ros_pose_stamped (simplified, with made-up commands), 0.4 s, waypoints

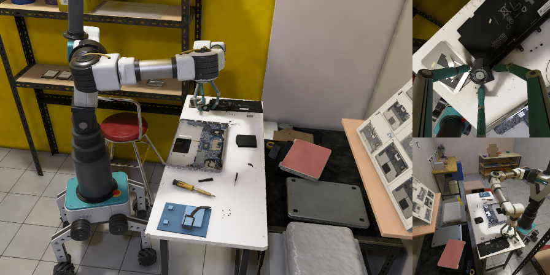R 557 94 758, 10 2 -99, 3 -100 -1, 56, tips 0 -34 200, 30 17 200, -30 17 199. Camera 183 -1361 1668, 21 78 -59, 97 -23 4
pose: {position: {x: 0.5567, y: 0.0942, z: 0.7577}, orientation: {x: -0.999, y: -0.014, z: -0.050, w: 0.007}}
gripper: {position: 0.0556}
thumb: {thumb_x: 0.0000, thumb_y: -0.0339, thumb_z: 0.1997}
index: {index_x: 0.0298, index_y: 0.0172, index_z: 0.1997}
middle: {middle_x: -0.0295, middle_y: 0.0173, middle_z: 0.1994}

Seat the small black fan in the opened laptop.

pose: {position: {x: 0.5566, y: 0.0942, z: 0.7574}, orientation: {x: -0.999, y: -0.014, z: -0.051, w: 0.007}}
gripper: {position: 0.0332}
thumb: {thumb_x: 0.0000, thumb_y: -0.0212, thumb_z: 0.1997}
index: {index_x: 0.0182, index_y: 0.0109, index_z: 0.1997}
middle: {middle_x: -0.0193, middle_y: 0.0111, middle_z: 0.1994}
